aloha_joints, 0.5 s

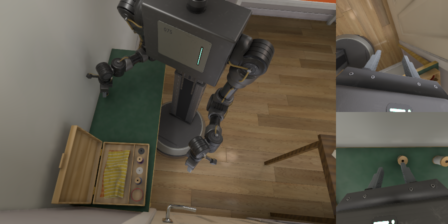R joints -22 -2 23 123 9 -90 23, 268 -426 85, 16 -20 -97, -80 -60 -1, 48. L joints -2 -6 11 114 -47 -103 113, 404 258 108, 18 11 -98, 97 -18 16, 60. Torso joints 906. Base. Camera 639 200 1155, -38 -18 -91, -49 87 3
[-0.042, -0.104, 0.198, 1.998, -0.818, -1.799, 1.974, 0.54, -0.386, -0.031, 0.407, 2.152, 0.155, -1.563, 0.399, 0.43, 0.906, 0.000, 0.000, 0.000]

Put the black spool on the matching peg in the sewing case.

[-0.042, -0.104, 0.198, 1.998, -0.818, -1.799, 1.974, 0.54, -0.393, -0.090, 0.514, 2.159, 0.201, -1.557, 0.324, 0.43, 0.906, 0.000, 0.000, 0.000]
